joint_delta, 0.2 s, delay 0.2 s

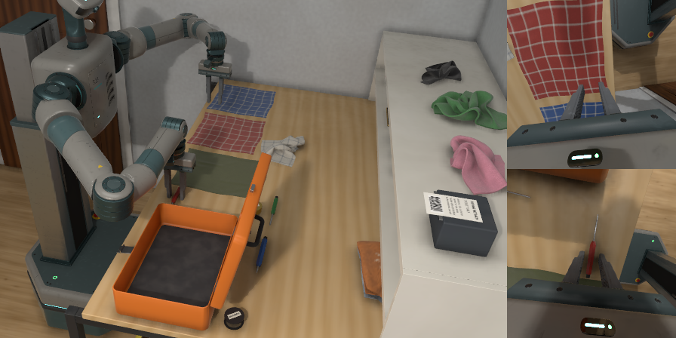R joints 75 46 -81 133 -99 95 -4, 443 -190 12, 0 0 -100, -100 0 0, 36. L joints 81 71 -72 131 93 -98 -30, 438 364 97, 0 0 -100, -100 0 0, 36. Torso joints 588. Base. Camera 875 -1472 1068, -11 81 -57, 98 18 6

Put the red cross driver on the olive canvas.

R501500501499503501499464 B500500500
